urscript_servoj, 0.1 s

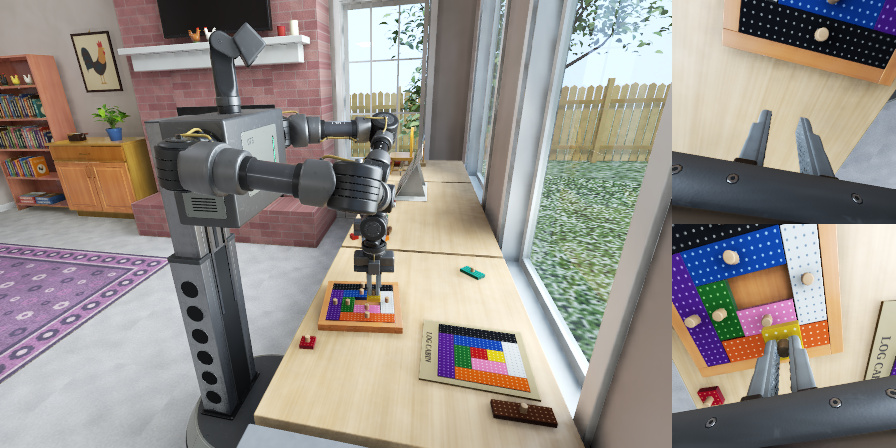R joints 85 4 -111 95 -69 -6 83, 454 -37 820, 0 0 -100, 99 14 0, 12. L joints 91 25 -120 119 -63 -14 99, 410 186 830, 1 0 -100, -99 -13 -1, 28. Torso joints 745. Base. Camera 580 -910 1382, -24 90 -37, 97 24 -4
servoj([1.4865, 0.0630, -1.9320, 1.6613, -1.2125, -0.1118, 1.4513]) # right
rq_move(228) # right
servoj([1.5825, 0.4309, -2.0888, 2.0835, -1.1079, -0.2401, 1.7259]) # left
rq_move(191) # left
set_torso([0.745])
set_base([0.000, 0.000, 0.0000])

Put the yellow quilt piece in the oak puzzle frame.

servoj([1.4432, -0.0413, -1.9353, 1.5568, -1.2105, -0.1268, 1.4645]) # right
rq_move(255) # right
servoj([1.5820, 0.5057, -2.1047, 2.1447, -1.1109, -0.2723, 1.7048]) # left
set_base([0.000, 0.000, 0.0002])
